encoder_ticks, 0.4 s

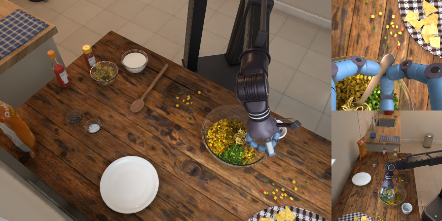R joints 24 199 199 27 -77 37, 912 -262 161, 39 31 -87, 46 -88 -11, 6, tips 0 -19 133, 6 4 132, -6 4 132. Torso joints 775. Camera 1195 -646 916, -54 11 -83, 19 98 1
2318,199,199,2351,1177,2470,6,0,-19,133,6,4,132,-6,4,132,775

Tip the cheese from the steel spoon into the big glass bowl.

2387,168,168,2589,1248,2328,0,0,-15,131,3,2,129,-2,1,130,775
